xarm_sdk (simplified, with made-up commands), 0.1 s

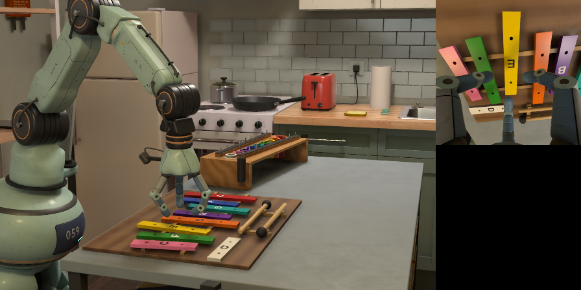R 462 -190 70, -1 5 -100, 57 82 3, 55, tips 0 -37 139, 30 18 139, -30 17 139. Base. Camera 995 -1483 483, -32 93 -19, 95 32 -1
arm.set_servo_cartesian([461.6, -190.4, 69.9, 178.1, -2.2, 145.0])
arm.set_gripper_position(330)
arm.move_thumb(0.0, -36.8, 139.3)
arm.move_index(30.4, 17.5, 138.7)
arm.move_middle(-30.2, 17.5, 138.6)
base.move(0.0, 0.0, 0.0)

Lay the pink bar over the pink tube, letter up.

arm.set_servo_cartesian([464.5, -245.5, 59.9, 178.5, -2.4, 137.0])
arm.set_gripper_position(322)
arm.move_thumb(0.0, -36.8, 138.3)
arm.move_index(30.4, 17.5, 136.7)
arm.move_middle(-30.2, 17.5, 136.6)
base.move(0.0, 0.1, 0.0)
